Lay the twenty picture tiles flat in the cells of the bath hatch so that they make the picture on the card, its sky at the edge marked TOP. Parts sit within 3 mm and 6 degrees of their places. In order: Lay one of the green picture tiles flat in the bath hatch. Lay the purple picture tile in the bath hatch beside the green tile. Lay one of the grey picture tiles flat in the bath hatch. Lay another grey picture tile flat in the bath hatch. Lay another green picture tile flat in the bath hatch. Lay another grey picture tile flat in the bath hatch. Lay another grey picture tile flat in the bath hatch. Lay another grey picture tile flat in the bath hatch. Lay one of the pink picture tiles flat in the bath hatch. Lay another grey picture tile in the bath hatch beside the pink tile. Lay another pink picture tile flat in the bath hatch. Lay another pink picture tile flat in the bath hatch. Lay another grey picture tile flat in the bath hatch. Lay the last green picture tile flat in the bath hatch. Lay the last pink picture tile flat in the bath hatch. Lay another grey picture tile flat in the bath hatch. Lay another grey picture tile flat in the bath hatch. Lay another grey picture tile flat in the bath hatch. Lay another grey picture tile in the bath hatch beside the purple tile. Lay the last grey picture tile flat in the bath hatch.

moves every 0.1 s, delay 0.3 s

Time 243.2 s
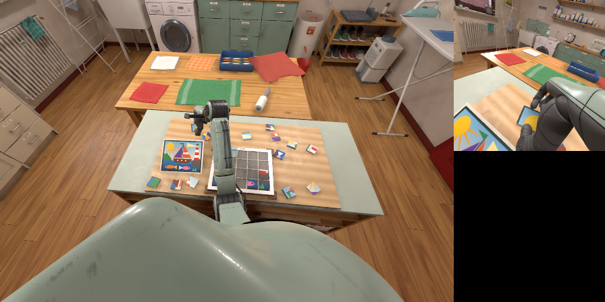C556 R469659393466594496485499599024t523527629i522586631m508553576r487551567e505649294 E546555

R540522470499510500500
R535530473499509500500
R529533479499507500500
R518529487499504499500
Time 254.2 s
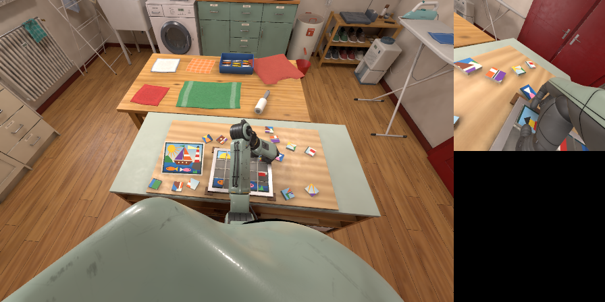C556 R549686367501600508600500491024t523526629i522585631m508554576r486552568e514657280 E546555

Rt500497500i500504500m500499504r500499503
Rt499498500m500498508r500499506
Rm500498509r500499506
R500498500m500499508r501499506
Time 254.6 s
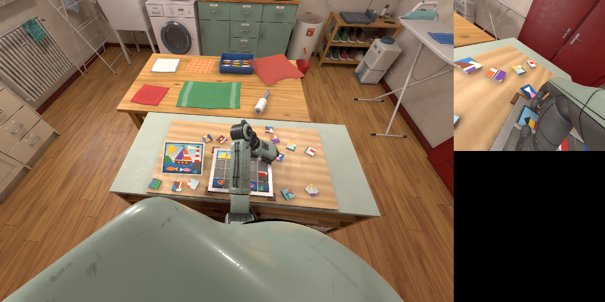C556 R549686367500600509600500491026t523525629i522586631m508554576r486552568e514657279 E546555

R501495501m500500505r501498505
R502492508m500501503r500498505
R505490516501500500500r500499503
R509491528502500500500m500500501
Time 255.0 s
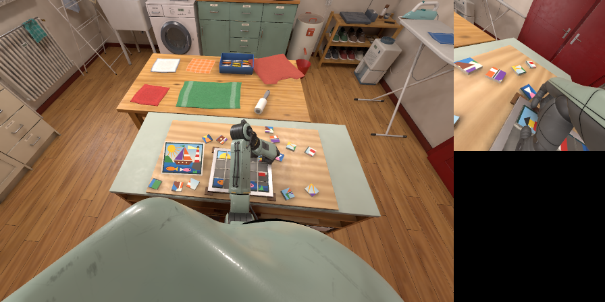C556 R549685367500600509600500491028t522523629i522589631m508552587r486550576e514657279 E546555

R512493539502501500500
R514496544502501500500m500500501
R514498546503500499500
R514499547503500499500
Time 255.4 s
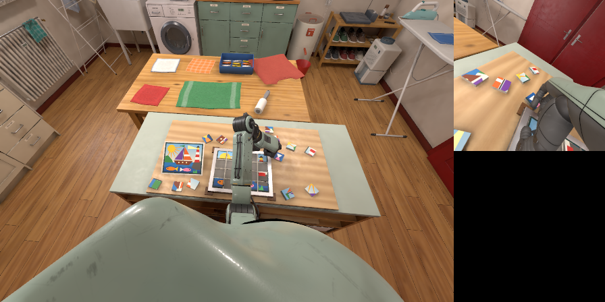C556 R552682377500599510600501490029t522523629i522589631m508553589r487549579e515654286 E546555

R514500546503501500500
R513501542503501500500
R512502538503500499500
R511504534503500499500
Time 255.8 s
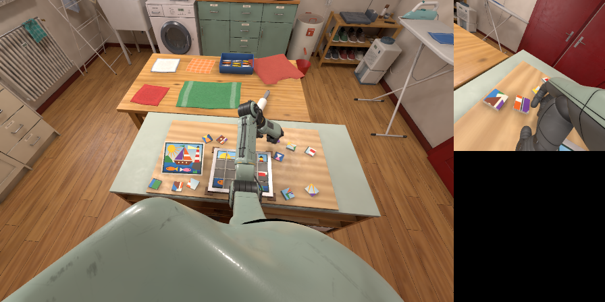C556 R559681397501599513599500489029t522523629i522589631m508553590r487549579e518644303 E546555

R509507528
R506507519502500500500
R502506509
R500505502
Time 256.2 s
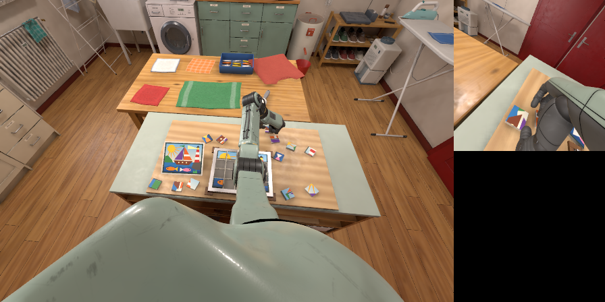C556 R564683413502599516599500488029t522523629i522589631m508553590r487549579e521630317 E546555

hold
hold
hold
R500504499
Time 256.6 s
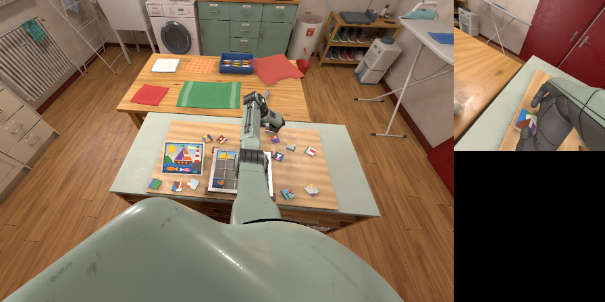C556 R565685417502599517599500489029t522523629i522589631m508553590r487549579e522624322 E546555

R500508499
R500510499
R500508500t500501499i499499499
R500505500t500504500i500496500
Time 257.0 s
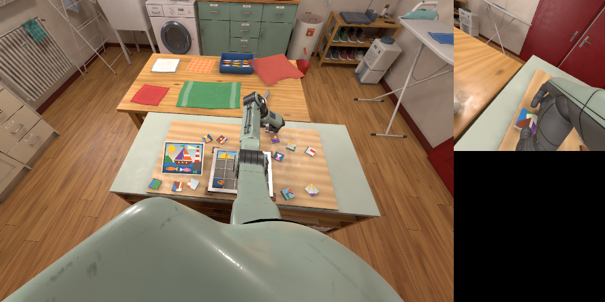C556 R565686417502599517599500489029t522523629i522589631m508553590r487549579e522624321 E546555

Rt501507500i501492500
R500501500t500510500i501490500
Rt500500499i500499500
R500501500t500502498i500496498m500500499r500500499
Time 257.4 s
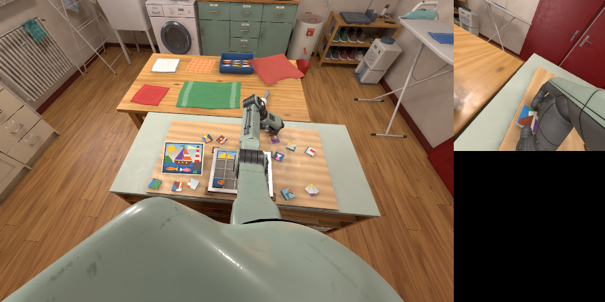C556 R565689417502599517599500489025t522525629i522587630m508553590r487549579e522624321 E546555

Rt501506497i502493496m500499496r500500496
Rt501510497i502490496
Rm500500496r500500496
R500499500i501489496m500500496r500500497
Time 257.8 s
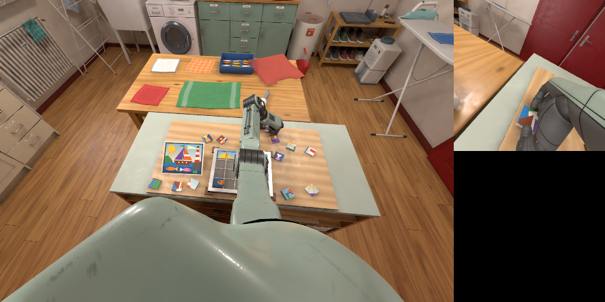C556 R565689417502599517599500489024t522526629i522585631m508553589r487549579e522624322 E546555

R500496500m500500496r500500497
R500491499m500500496r500501497
R499485498500498500500
R497482496501494500500m500500496r500501497
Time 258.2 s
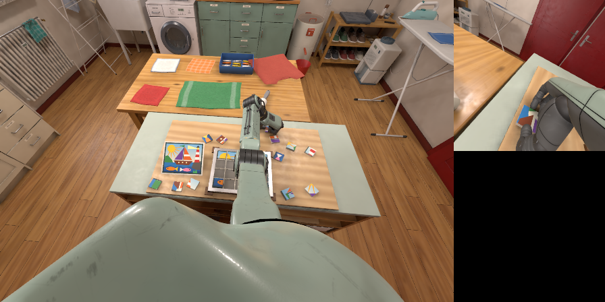C556 R565689417502599517599500489023t522526629i522585631m508552583r487549574e522624321 E546555

R494485491500489500500
R491489488500485500500m500501497r500501497
R490491487500483500500
R488494484500480500500
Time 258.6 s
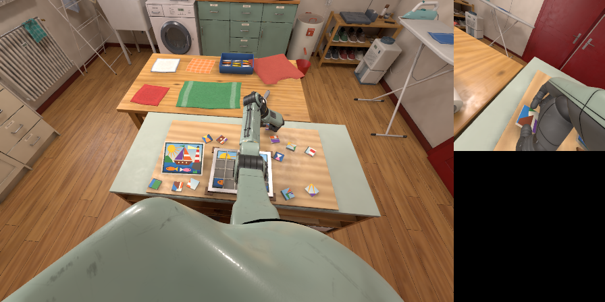C556 R564683416501598518600500495023t522526629i522585631m508552579r487550570e522628318 E546555

R486498481500476500500m500501499r500501499
R484500478500472500500
R483500477500470500500
R482500476500468500500
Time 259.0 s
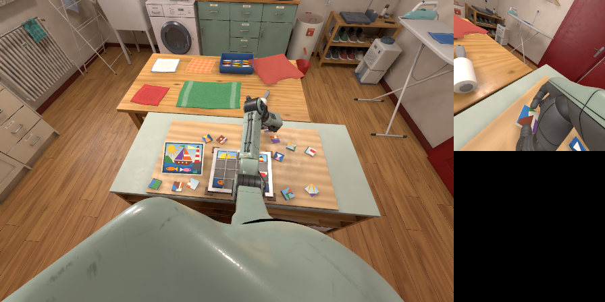C556 R558679409496598517597500524024t523526629i522585631m508553577r487551568e521640306 E546555

R481500476500468501500
R481501476500468501500
R480501476500467501500
R481500477500469501500
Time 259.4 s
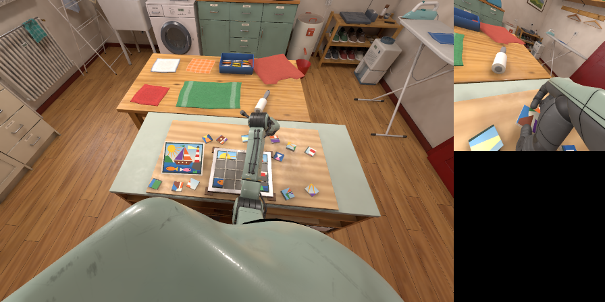C556 R550679399489599513576499565024t523526629i522585631m508554576r487552567e521652290 E546555

R483500479499472501500
R487501484499478501500
R493501491500487501500
R497501496499494501500
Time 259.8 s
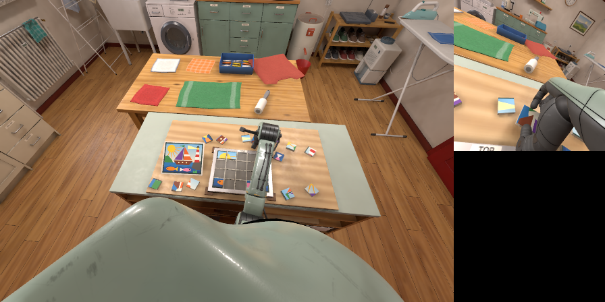C556 R541679388485599507537499593024t523526629i522585631m508554576r487552567e522657279 E546555

R499500499499498501500
hold
hold
hold
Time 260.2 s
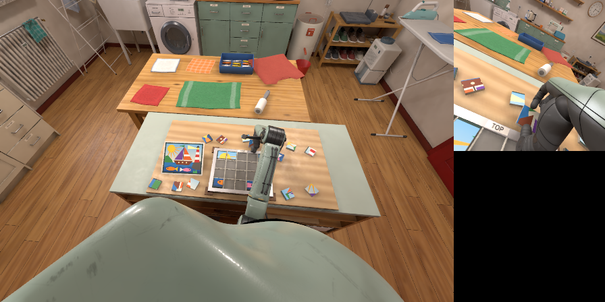C556 R538679384483599504520500598024t523526629i522585631m508554576r487552567e523658276 E546555

Re500497499
R500501500
Re499494497
Re499491496
Re499489495
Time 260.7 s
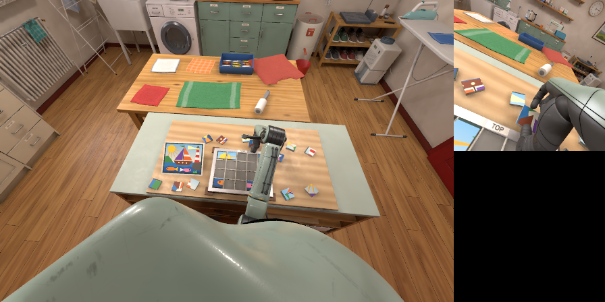C556 R538680384483598503520500598024t523526629i522585631m508554576r487552567e523658276 E546555

Re498487495
Re498485494
Re498484494
Re498483494
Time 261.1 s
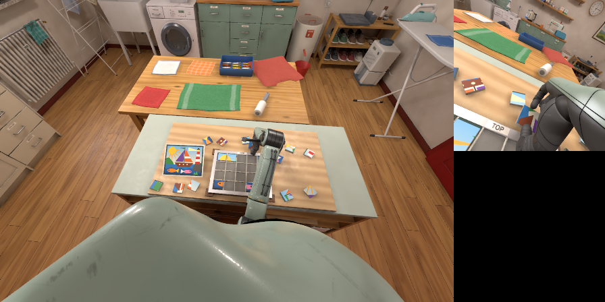C556 R538685384483598503520500598024t523526629i522585631m508554576r487552567e523659275 E546555

Re498482494
Re498482495
Re499482495
Re499481496
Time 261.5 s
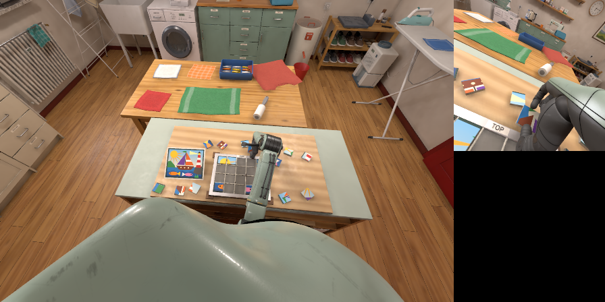C556 R538693384483598503520500598024t523526629i522585631m508554576r487552567e522660273 E546555

Re499482496
Re499484497
Re499487497
R500499500e499490498
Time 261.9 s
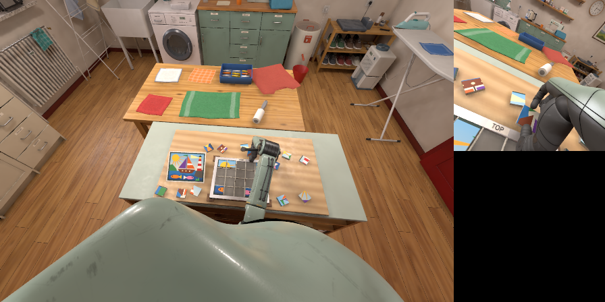C556 R538702384483598503520500598024t523526629i522585631m508554576r487552567e522661271 E546555

Re500493499
hold
R500499499
hold
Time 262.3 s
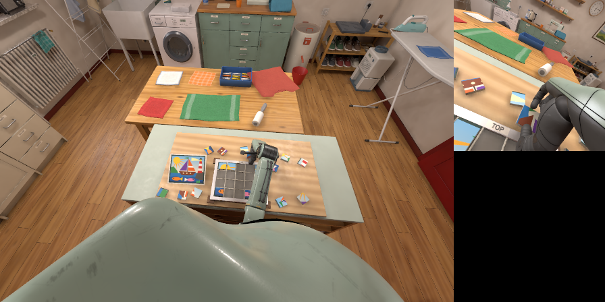C556 R538708384483598503520500598024t523526629i522585631m508554576r487552567e521661270 E546555

R500499500
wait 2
R499499498500497500500
R496499495500493500500
R491500489500486500500
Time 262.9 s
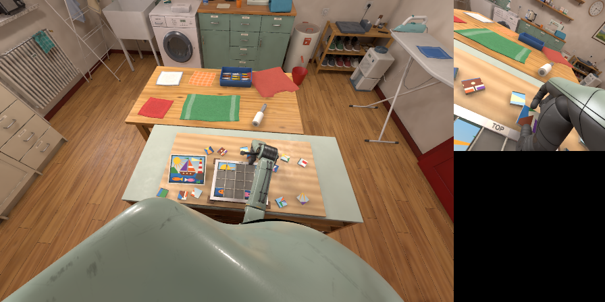C556 R538708384483598503520500598024t523526629i522585631m508554576r487552567e521660270 E546555

R485500483500477500500
R482499478500472500500
R481499476500469500500
R480500475500468501500
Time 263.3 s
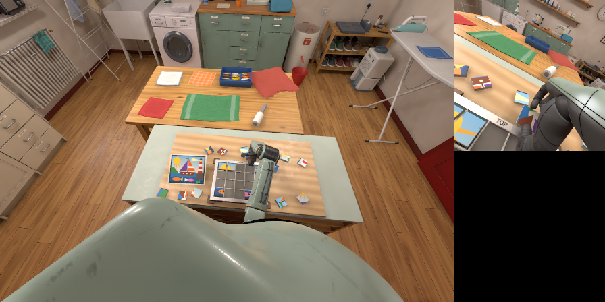C556 R536708381483598501508500600024t523526629i522585631m508554576r487552567e522661269 E546555

R479500475499467501500
R479500475499467500500t499510497
R479499475499467500500
R479499474499468501500
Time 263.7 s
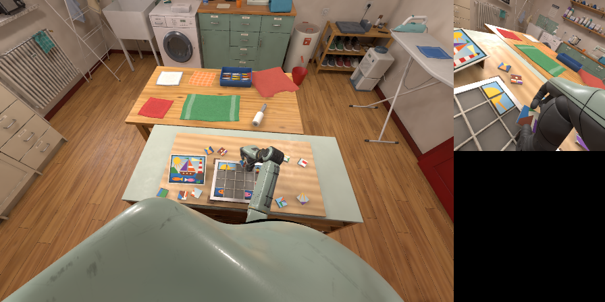C556 R528708371484599494463499593024t523526629i522585631m508554576r487552567e522661268 E546555

R479500474499468501500
R478501473499467501500
R479501474499468500500
R482503477499473500500
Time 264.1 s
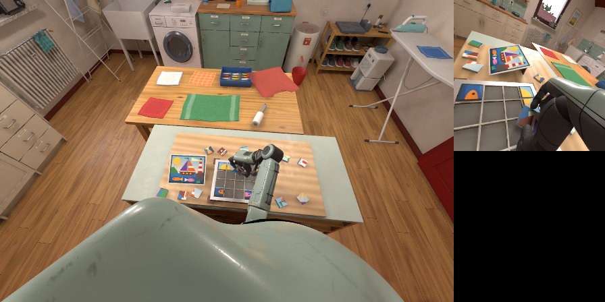C556 R519708359490599488423500564024t521526629i522585631m508554576r487552567e523660270 E546555

R486505481499479500500
R492505489499487500500
R496504496499494500500
R499502499
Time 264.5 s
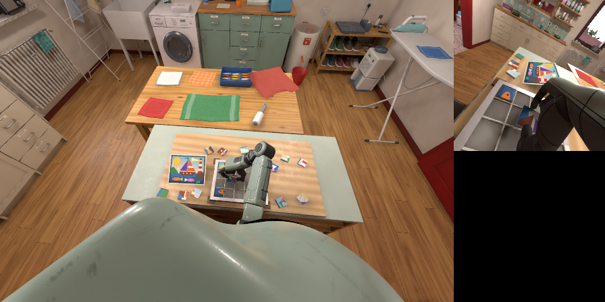C556 R510709348496599485403500523024t521526629i522585631m508554576r487552567e521660272 E546555

hold
hold
hold
R500504499499501501500
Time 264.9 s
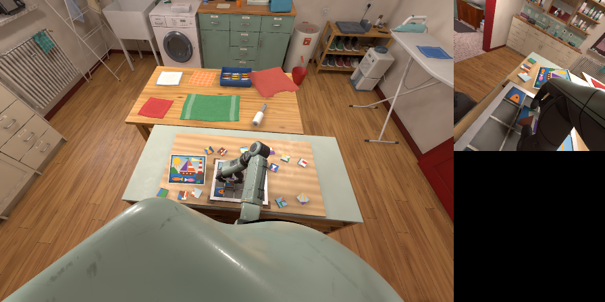C556 R507711345499599483401500510024t521526629i522585631m508554576r487552567e520659273 E546555

R500508499498501501500
R501509499
R500507500t501508497i502492497
R500505500t500503499i500497499
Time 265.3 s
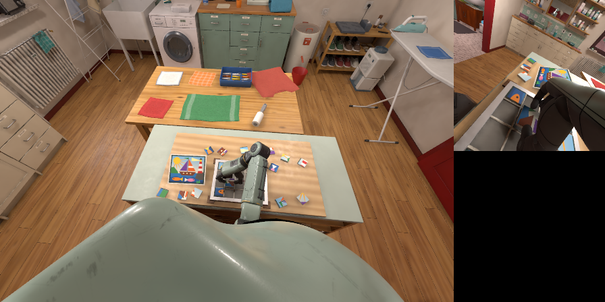C556 R507712345498598482401500511024t521526629i522585631m508554576r487552567e520659273 E546555

Rt500499500i500501500
hold
R500500500t500498500i500501500
Rt500497500i500503500m500499504r500499503
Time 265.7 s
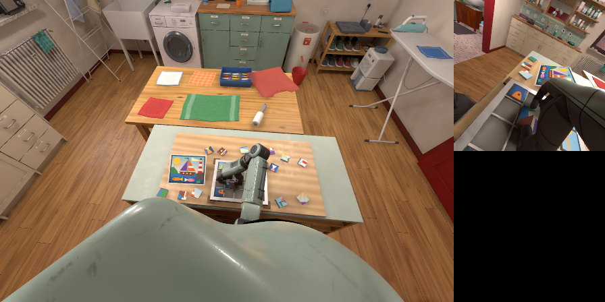C556 R508715345498598482401500511024t522526629i522585631m508554576r487552567e520659273 E546555

Rt500498500m500500507r500499506
Rm500500507r500499506
R500498500m500500507r500499507
R500495501499501500500m500499506r500499506
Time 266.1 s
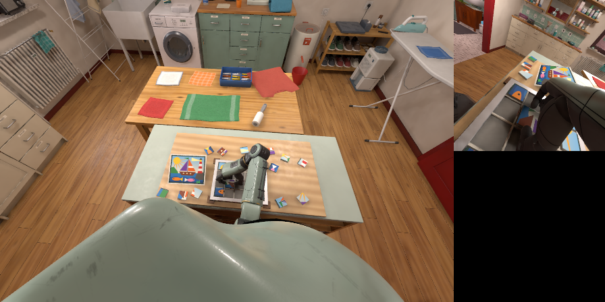C556 R508715345498598482401500512028t521524629i522588631m508553578r487551569e520659273 E546555

R503492507499505500500m500499505r500498505
R507490515499510500500
R512491527498517500500
R516493537497524501500
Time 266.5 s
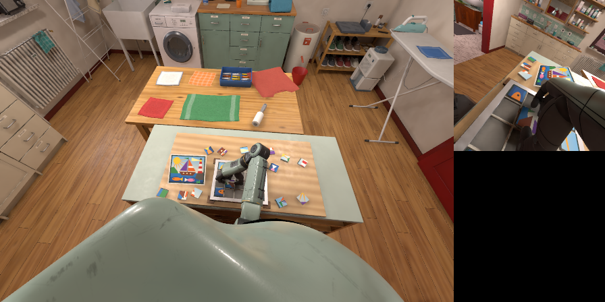C556 R508714345497598481401500513028t522523629i522589631m508553587r487549578e520659274 E546555

R518496542497528501500
R518498544497529501500
R519499544498529502500
R519500543498529502500
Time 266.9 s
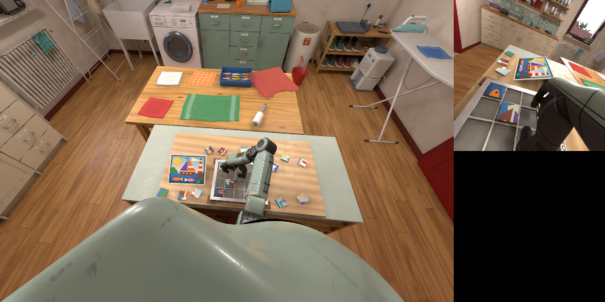C556 R513710358490597479409500542028t522523629i522589631m508552589r487548579e523657279 E546555

R519501543499529502500
R518501543499529502500
R518502542499529502500
R517504540500528502500
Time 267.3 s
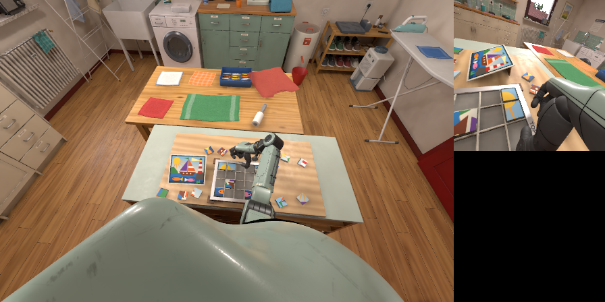C556 R521710378478596480436501577028t522523629i522589631m508552589r487548579e528652287 E546555

R514507533501523502500
R510508524501517501500
R505508513501510500500
R501506504
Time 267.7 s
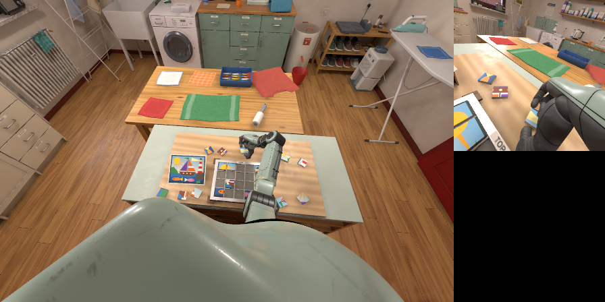C556 R528711396467594489472501596028t522523629i522589631m508552589r487548579e531648293 E546555

R500503500
hold
hold
hold
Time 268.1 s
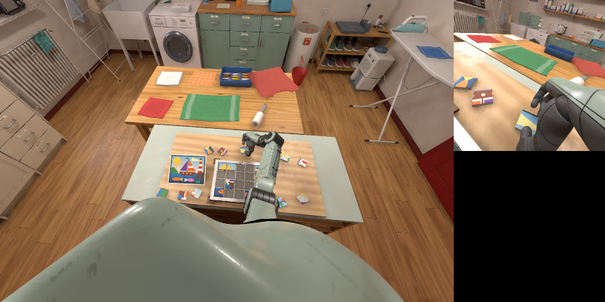C556 R530714401466594494484501599028t522523629i522589631m508552589r487548579e532647295 E546555

R499505500
R499509500
R500509500
R500507500i500498500
R500505500t501504500i500494500
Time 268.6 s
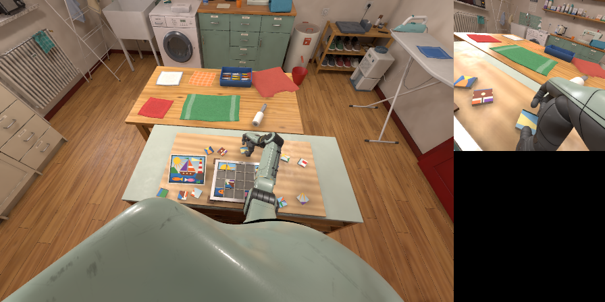C556 R530715401466594494484500599028t522523629i522589631m508552589r487548579e531647295 E546555

Rt501508500
R500501500t501510500i501495500
Rt500501499i500498499
Rt500503498i501495498m500500498r500501498
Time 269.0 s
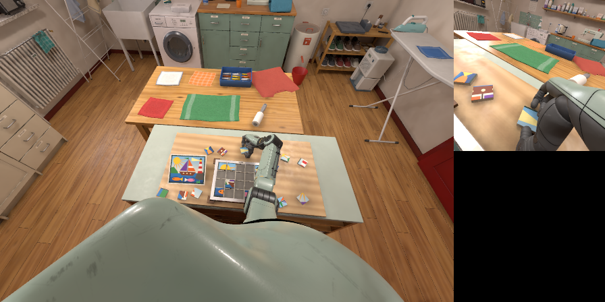C556 R530718401466594494484500599026t522524629i522586631m508552589r487548579e532646296 E546555

Rt500504497i501494497m500500496r500500496
Rt500506498i501493498
Rt500507498i501492498m500500496r500500497
R500499500t500508498m500500496r500500497
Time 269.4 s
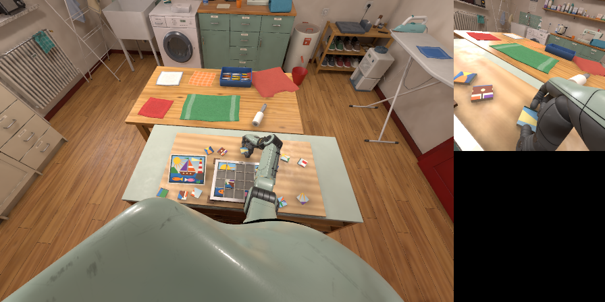C556 R530718401466594495484500599024t522526629i522585631m508553589r487548579e532646296 E546555

R500496500i501491497m500500496r500500497
R500491499t500509497m500500496r500501497
R501485496500501500500i502490496m500500496r500501497
R502482490500502500500t501510496i502489496r500501497
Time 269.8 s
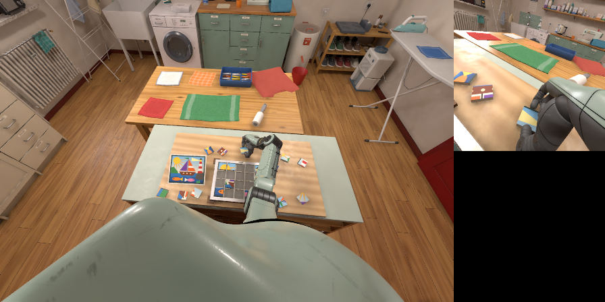C556 R530718401466594494484500599024t522526629i523585631m508553583r487548574e532646296 E546555

R503484480500505500500m500501497r500501497
R505487471500507500500
R506491464500507500500
R508495456499509501500r500502499
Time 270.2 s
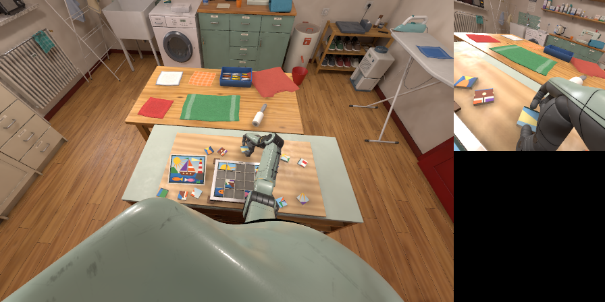C556 R531713399466594495486500599024t522526630i523585631m508553578r487549570e531649292 E546555

R508500452499511501500
R507505456500509500500
R505507466500507500500
R503507481499504501500
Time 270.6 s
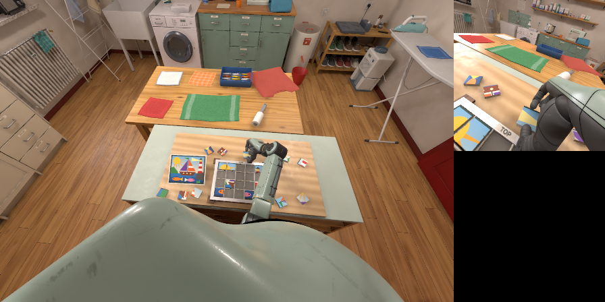C556 R533708384466594500498500600024t523526629i523585631m508554576r487551568e526658274 E546555

R502506493
R501503499499500500500
hold
hold
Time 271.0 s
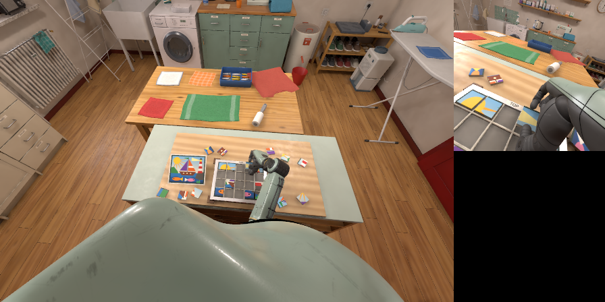C556 R536710369466594504510500600024t523526629i523585631m508554576r487552568e521663259 E546555

hold
R500504500
R500508500500499501500
R500509499
